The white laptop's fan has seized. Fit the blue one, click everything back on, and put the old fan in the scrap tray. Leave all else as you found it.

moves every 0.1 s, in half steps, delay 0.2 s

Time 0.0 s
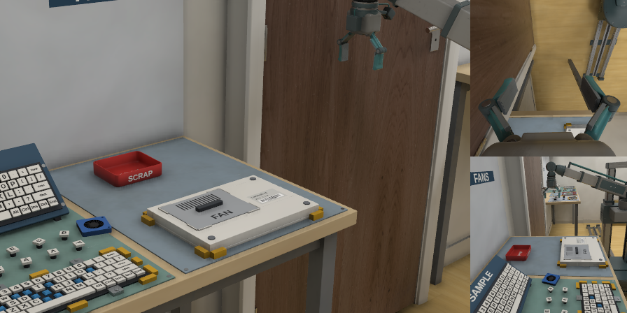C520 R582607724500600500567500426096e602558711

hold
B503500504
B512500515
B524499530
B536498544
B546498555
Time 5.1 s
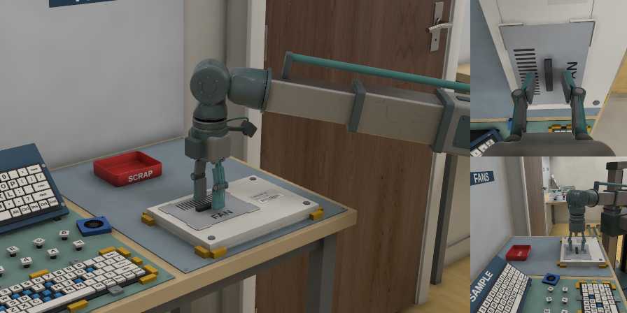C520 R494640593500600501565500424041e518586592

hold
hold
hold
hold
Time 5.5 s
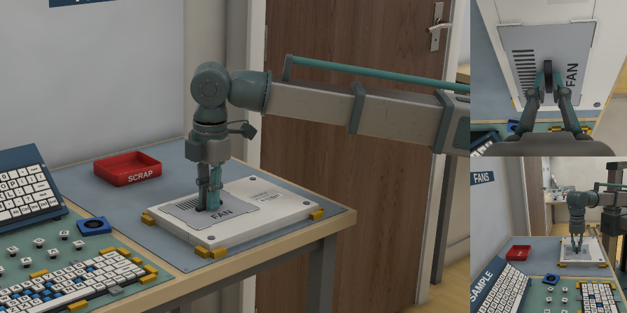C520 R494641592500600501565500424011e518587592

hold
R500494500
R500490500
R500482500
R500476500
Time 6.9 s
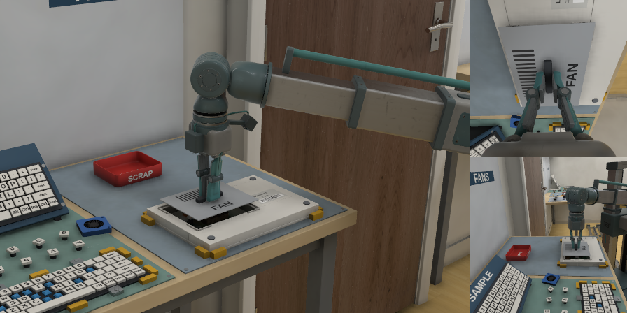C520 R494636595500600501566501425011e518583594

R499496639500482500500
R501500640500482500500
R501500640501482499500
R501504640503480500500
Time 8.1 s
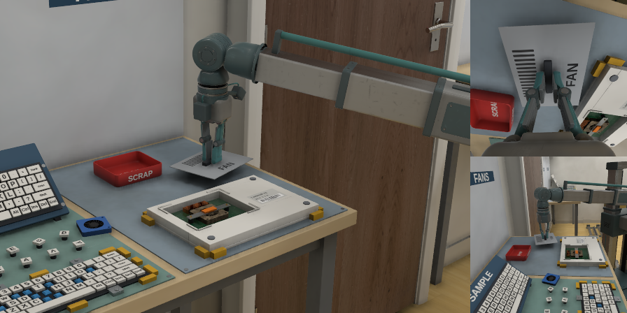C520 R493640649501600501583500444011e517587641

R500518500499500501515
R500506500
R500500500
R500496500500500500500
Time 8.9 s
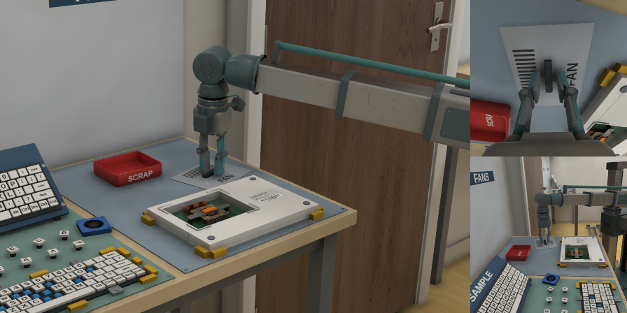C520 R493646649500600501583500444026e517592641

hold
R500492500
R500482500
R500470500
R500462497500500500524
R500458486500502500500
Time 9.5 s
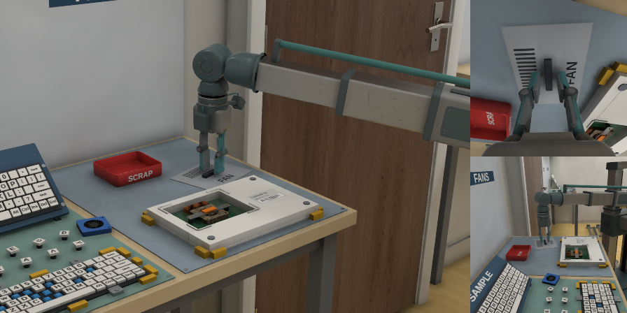C520 R493644649500600501583500444026e517591641

R500458469500504500500
R499464436500508500500
R501474407500512500500
R501486387500514500500
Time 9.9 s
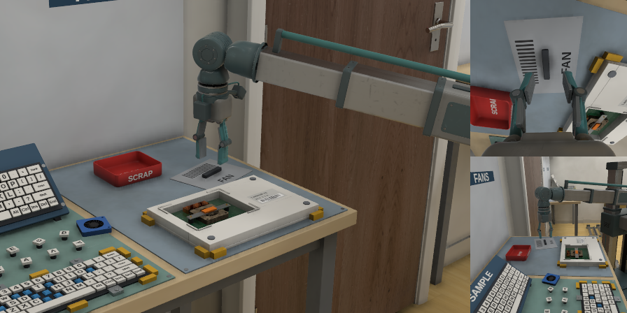C520 R493637646500600501582500443050e517585639

R501494381500516500500
R502498380500516500500
R501500378500516500500
R501500378499516501500
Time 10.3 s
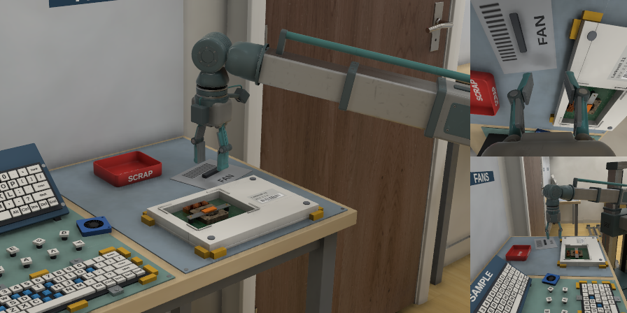C520 R493635628500600501577501436050e517582624

R499502380499516501500
R501506384497516500500
R501510393499514499500
R500514415499510499500
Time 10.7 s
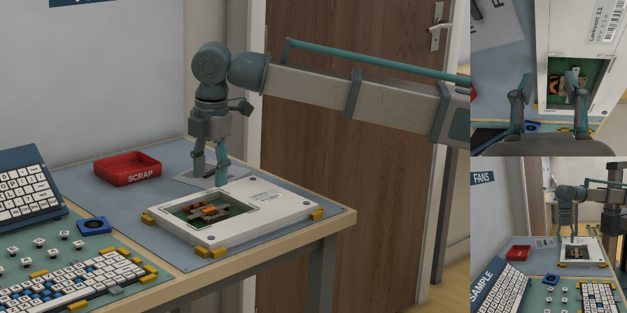C520 R493635607500600501570501429050e518582606

R500516441500508500500
R500514469
hold
hold
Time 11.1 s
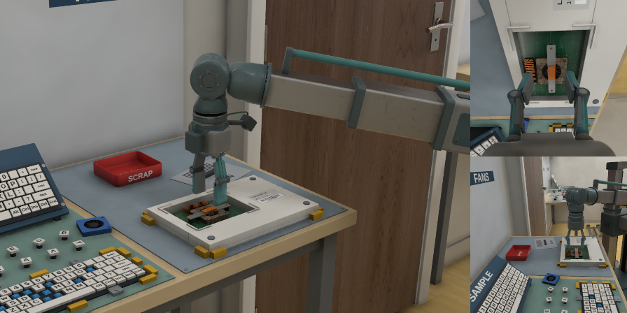C520 R494637593500600501566501425050e518584593

hold
hold
R500510500
R500520500497500500500
R500524500
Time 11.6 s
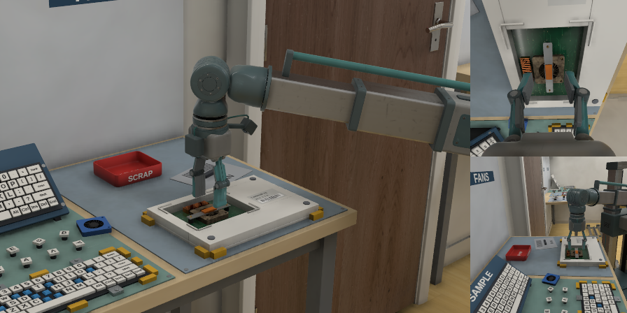C520 R494638593500600501565501424050e518585592

R500520500499500501460
R500514500500500500460
R500508500500500500460
R500506500
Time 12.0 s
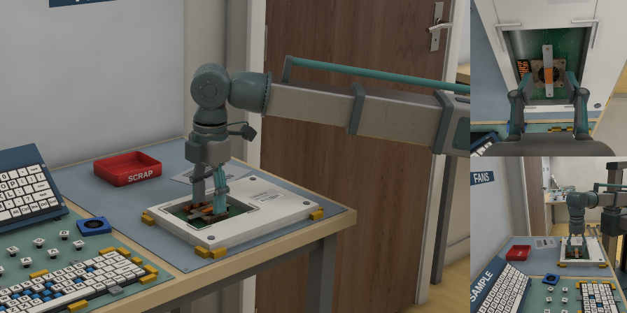C520 R494642593500600500565500424050e518588592

R500502500500500500460
R500502500500500500467
R500500500
hold
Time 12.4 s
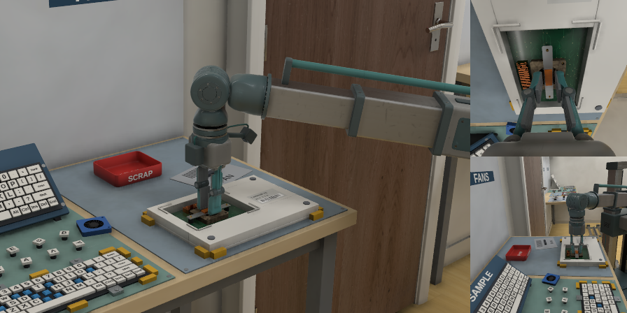C520 R494643593500600500565500424013e518589592

hold
hold
hold
R500496500
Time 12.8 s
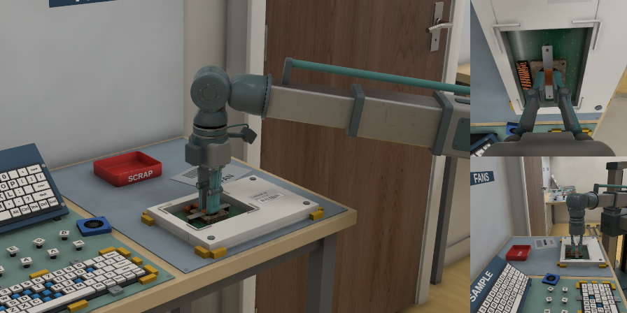C520 R494643593500600500565500424011e518589592

R500490500
R500482500
R500476500
R500484500
R500490500
hold
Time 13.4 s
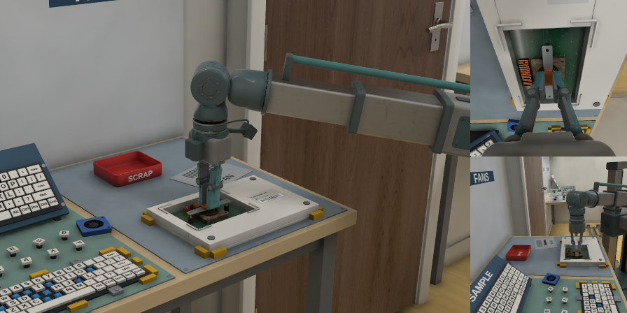C520 R494640593500600500565500424011e518587592

hold
hold
R490492513
R479484530
R456482561
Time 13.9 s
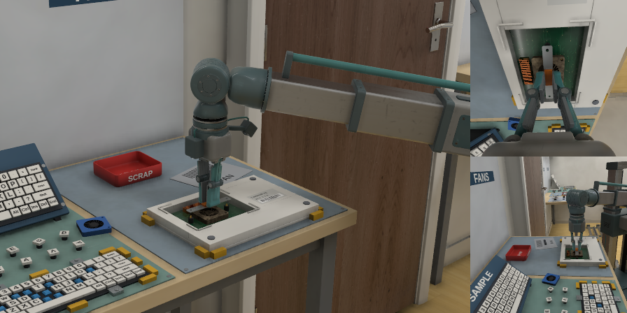C520 R494639593500600500565500424011e518586592

R437486587
R423496604
R420504610
R434512593
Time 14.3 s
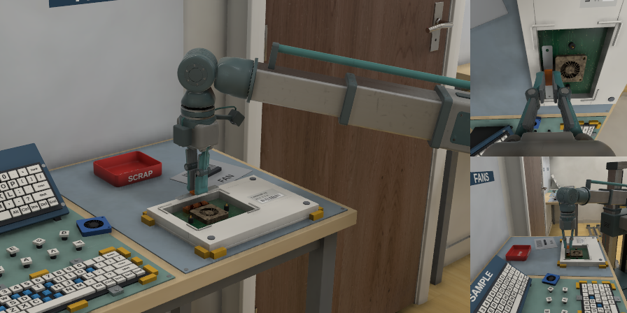C520 R486636603500600500565500424011e512583599

R450518569
R471532539
R487544518
R497546506
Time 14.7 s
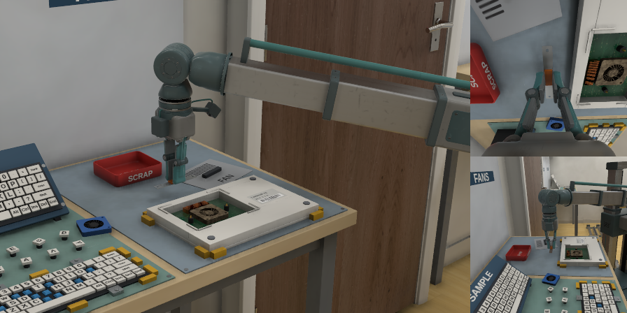C520 R475638618500600499565499424011e500584614

R500540500
R500528500
R500518500500500500513
R500508500
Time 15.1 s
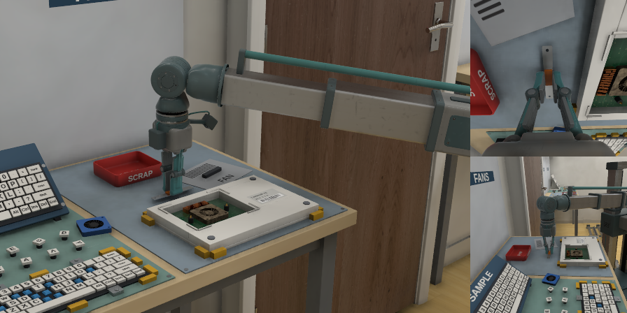C520 R474646619500600500565500424011e499591616

R500500500
hold
hold
hold
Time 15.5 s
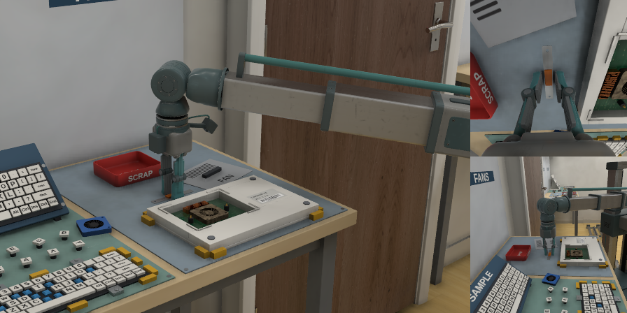C520 R474647619500600500565500424024e499593616

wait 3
R500490500
R500480500
R500468500
R501460499500498500540
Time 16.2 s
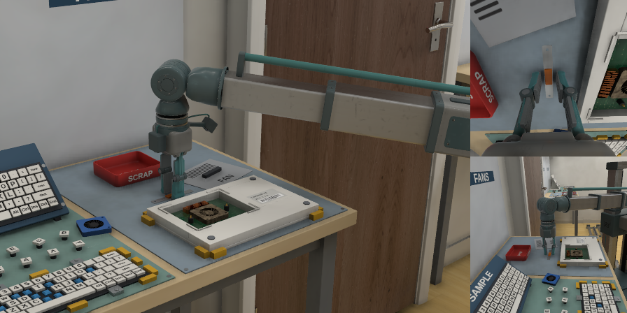C520 R474646619500600500565500424024e499592616

R504456493500486500540
R511456483500470500540
R523466469500438500540
R533474454500412500540
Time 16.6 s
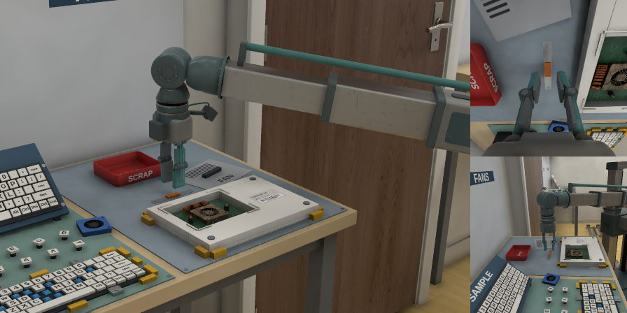C520 R475640619500600500568500427030e499587615

R540484444500392500532
R541494439500384500500
R543500441500382500500
R543502441500382500500
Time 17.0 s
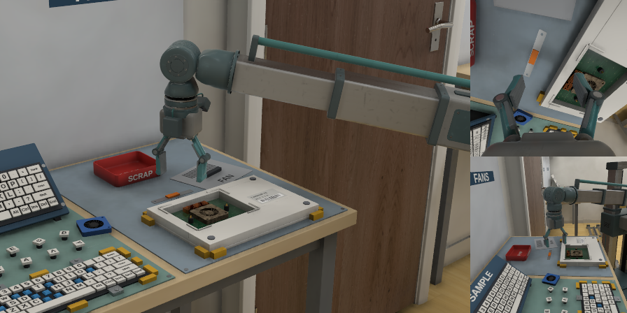C520 R480635611500600500595500469081e504582609

R541504442500386500500
R538508445500394500500
R530514456500416500500
R521518470500440500500
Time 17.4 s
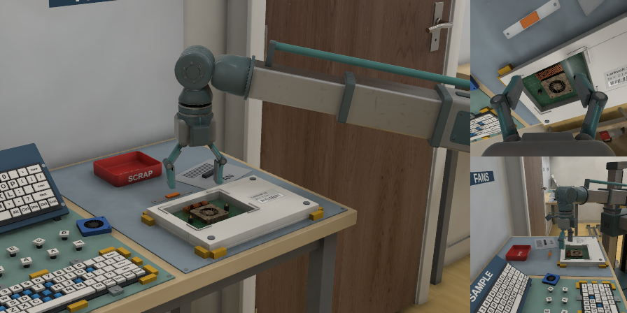C520 R487636601500600500593500536080e511583600

R511514486500468500500
R504508493
hold
hold
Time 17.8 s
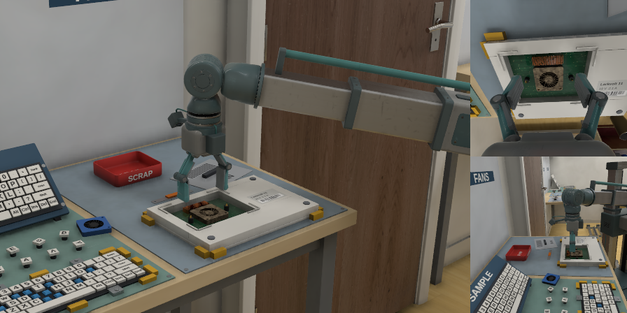C520 R491638596500600500576500565080e515585595

hold
R500512500
R500524500
R500532500
R500530500
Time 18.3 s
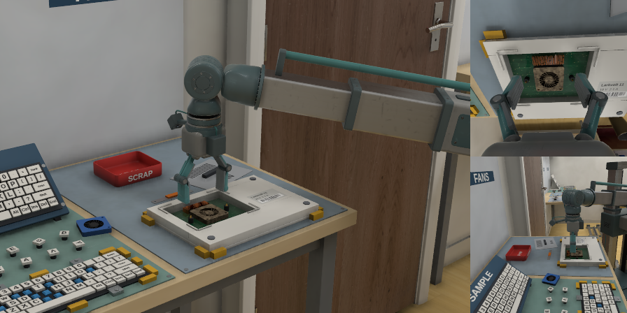C520 R491639596500600500576500565080e515585595

R500524500
R500520500500498500460
R500514500500498500460
R500510500500500500460
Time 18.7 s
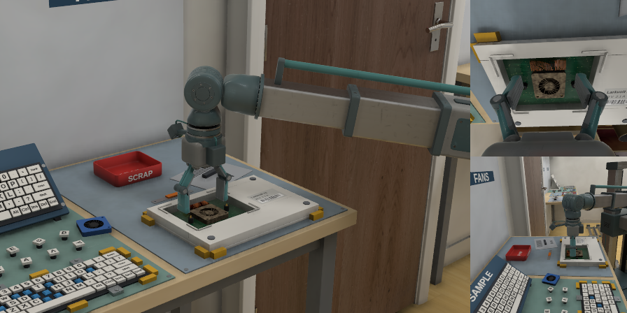C520 R491644596500600500576500565080e515590595

R500504500500500500460
R500502500500500500460
R500500500500500500460
R500500500500500500490
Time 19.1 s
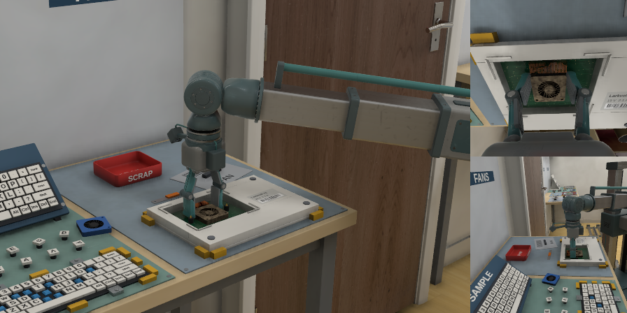C520 R491646596500600500576500566054e515592595

R500500500500500500490
R500500500500500500490
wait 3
R500492500
R500482500
R500468500
